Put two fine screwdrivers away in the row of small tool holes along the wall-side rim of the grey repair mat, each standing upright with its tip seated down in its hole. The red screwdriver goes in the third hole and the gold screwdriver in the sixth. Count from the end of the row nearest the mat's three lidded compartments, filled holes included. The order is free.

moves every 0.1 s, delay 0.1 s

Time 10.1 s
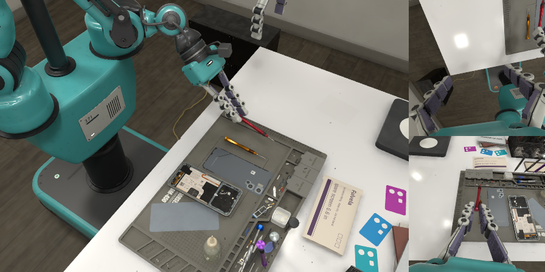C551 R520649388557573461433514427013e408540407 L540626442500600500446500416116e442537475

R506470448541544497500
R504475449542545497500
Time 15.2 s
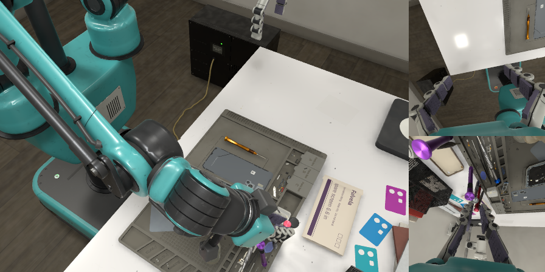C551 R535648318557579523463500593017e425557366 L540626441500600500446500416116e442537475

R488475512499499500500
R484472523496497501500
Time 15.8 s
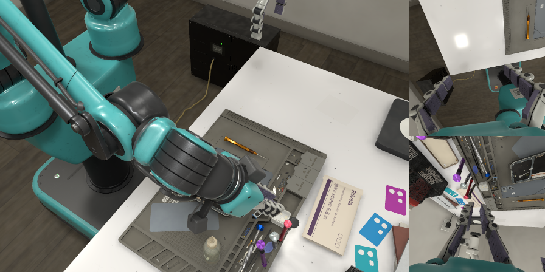C551 R529638327554581520457507590022e417548375 L540626442500600500446500416116e442537475

R485502553462463506500
R487505550460460506500
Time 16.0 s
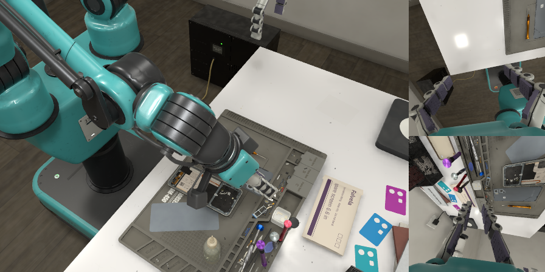C551 R526637336549586514443519580026e414545382 L540626442500600500446500416116e442537475

R487507548459458506500
R487509547459457506500
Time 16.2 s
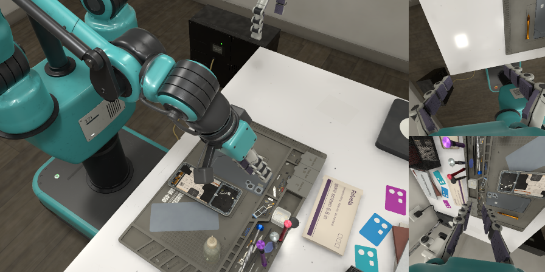C551 R524639344545589505428533561026e410542388 L540626442500600500446500416116e442537475

R488511546459457505500
R488513545459457505500
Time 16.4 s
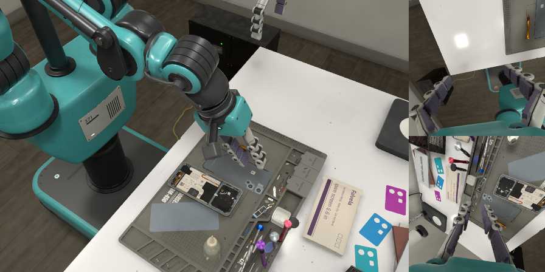C551 R523640351542591495416541535026e408541392 L540626442500600500446500416116e442537475

R488515544459457504500
R488516543459457504500
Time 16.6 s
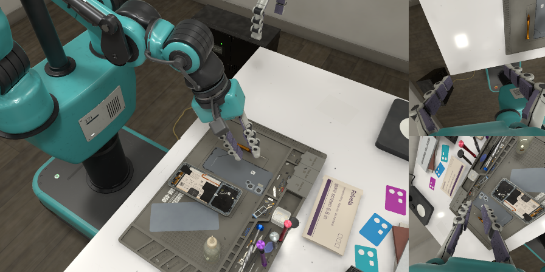C551 R521642358542589485410543505026e405539396 L540626442500600500446500416116e442537475

R488518543459457504500
R487520544459458504500
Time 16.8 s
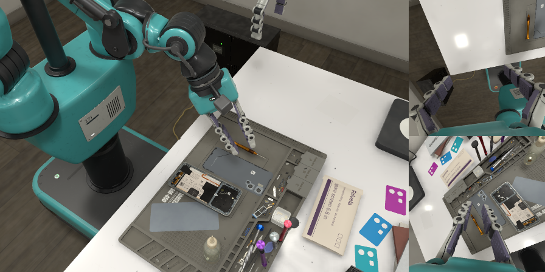C551 R519645365545586475411539475026e403539399 L540626442500600500446500416116e442537475

R487524545461460503500
R487528547465464502500
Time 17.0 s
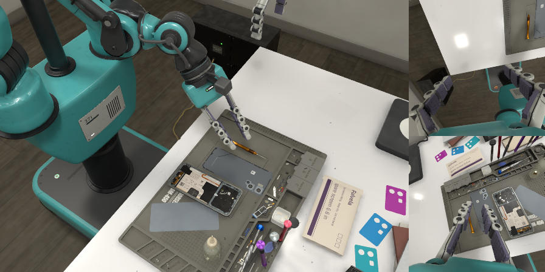C551 R517648371550580467420529448026e403539401 L540626442500600500446500416116e442537475

R487531545472472502500
R489532539480480501500
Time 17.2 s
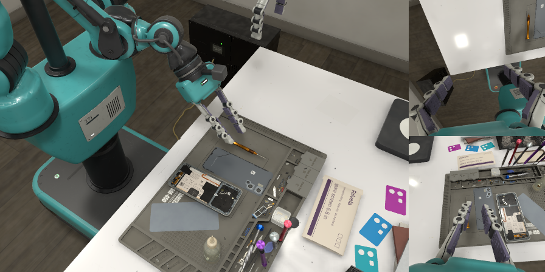C551 R515653378556574462432515428026e406539403 L540626442500600500446500416116e442537475

R491528530488488501500
R494523519
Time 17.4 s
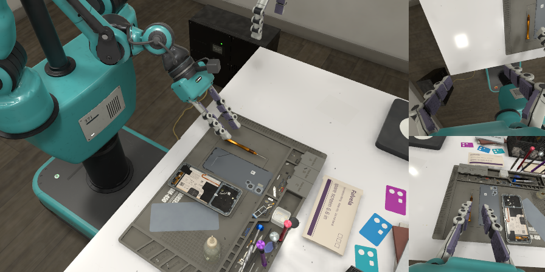C551 R514658385561568460442504418026e412541406 L540626442500600500446500416116e442537475

R496516510
R498510504
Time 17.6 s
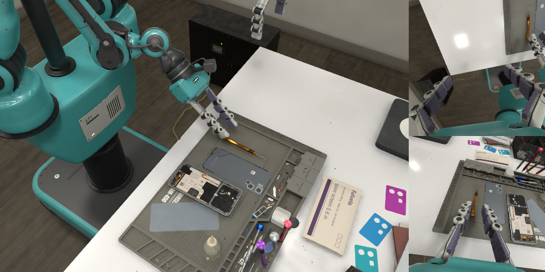C551 R513662389563567460446500416026e417543408 L540626442500600500446500416116e442537475

hold
R499502500
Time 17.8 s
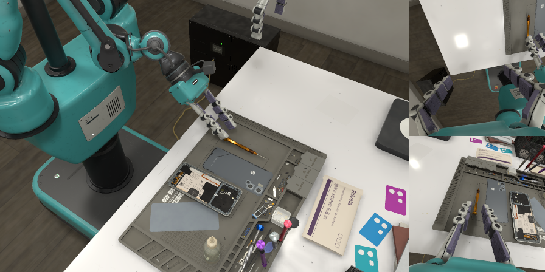C551 R512664390563567460447500415026e420545408 L540626442500600500446500416116e442537475

hold
hold
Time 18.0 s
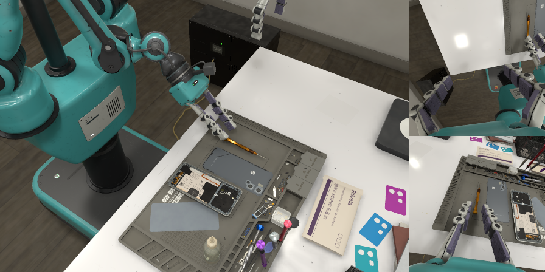C551 R512665390563567460447500415026e420545409 L540626442500600500446500416116e442537475

R499499500
hold
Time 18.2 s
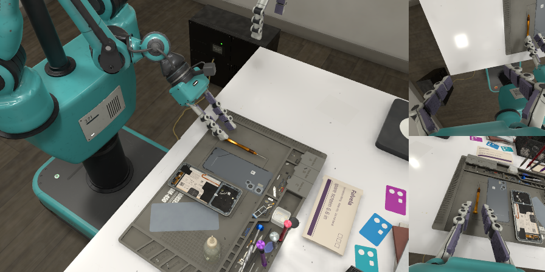C551 R512665390563567460447500415026e420545409 L540626442500600500446500416116e442537475

hold
R499504500
R498509500
R499513499
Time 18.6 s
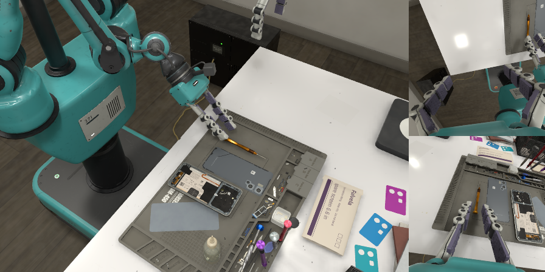C551 R512665390563567460447500415026e421545409 L540626442500600500446500416116e442537475

R499513500
R499510500
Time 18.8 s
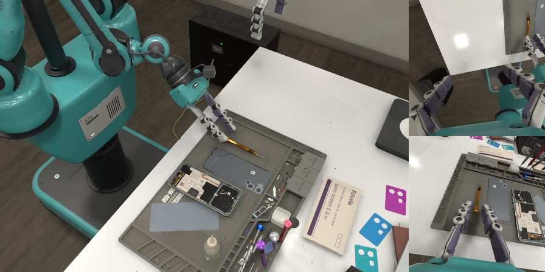C551 R512668390563567460447500415026e423546409 L540626442500600500446500416116e442537475

R499507500
hold
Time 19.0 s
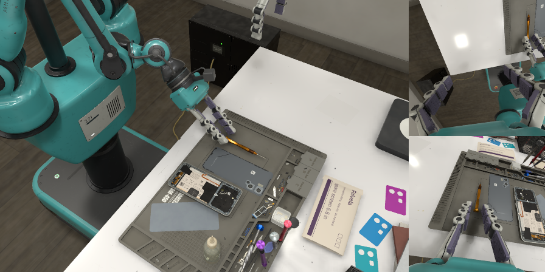C551 R512670390563567460447500415026e426548409 L540626442500600500446500416116e442537475

hold
hold
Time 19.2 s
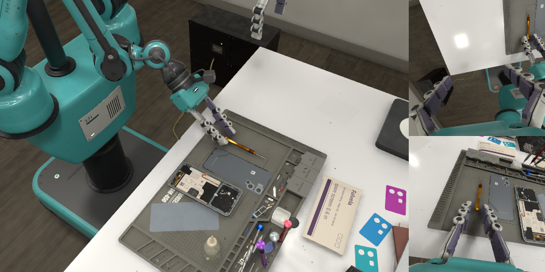C551 R513671390563567460447500415026e427549409 L540626442500600500446500416116e442537475

R498499500500500500474
hold
hold
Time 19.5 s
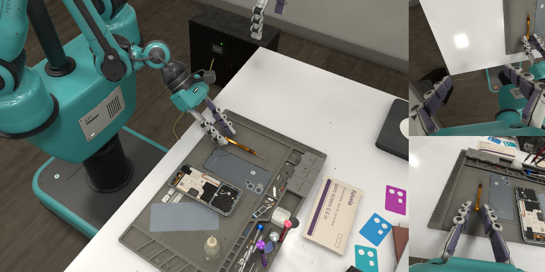C551 R513671390563567460447500415026e427549409 L540626442500600500446500416116e442537475

hold
R499499499
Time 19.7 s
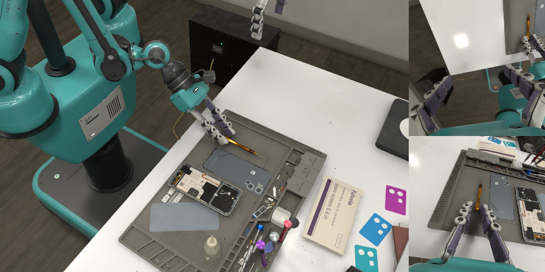C551 R512671390563567460447500415013e427549409 L540626442500600500446500416116e442537475

hold
R499498499
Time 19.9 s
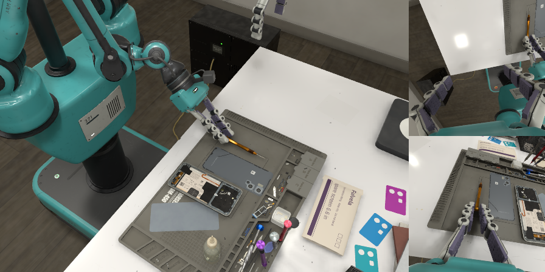C551 R512671390563567460447500415013e427549409 L540626442500600500446500416116e442537475

R499496499
R499492499
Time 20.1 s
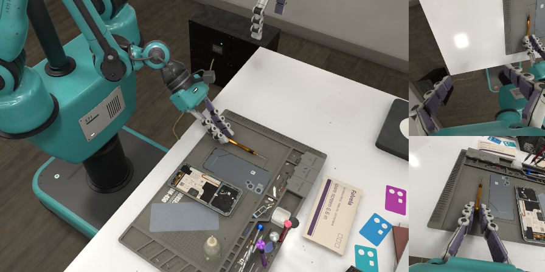C551 R512671390563567460447500415013e427549409 L540626442500600500446500416116e442537475

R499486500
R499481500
